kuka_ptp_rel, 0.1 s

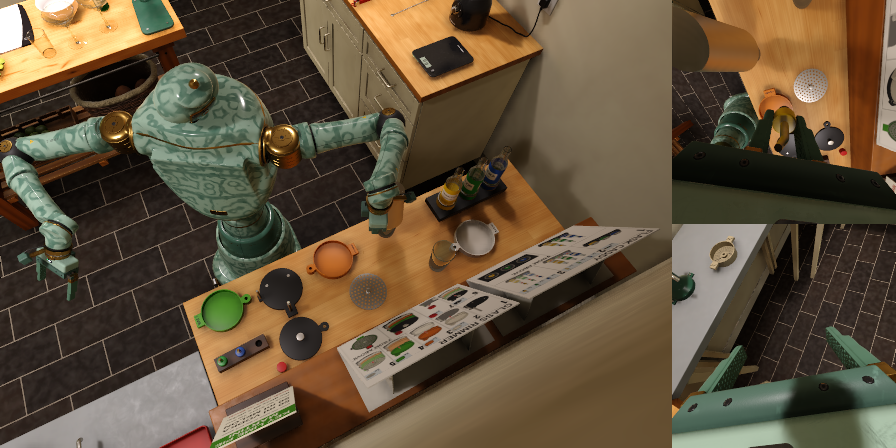R joints 86 77 -88 126 71 -91 -73, 478 -399 201, 58 -27 -77, -41 -91 1, 110. L joints 89 112 -62 119 156 -139 -24, 232 526 315, -1 0 -100, 100 7 -1, 29. Torso joints 375. Base. Camera 790 476 1444, -44 -5 -90, -11 99 0

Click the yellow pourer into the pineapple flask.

R: PTP_REL {A1 0.03, A2 -0.03, A3 0.01, A4 0.00, A5 0.04, A6 -0.06, A7 0.03}
L: PTP_REL {A1 -1.92, A2 3.20, A3 0.10, A4 -2.29, A5 -0.88, A6 1.67, A7 -1.26}
L: GRIP(0.0)
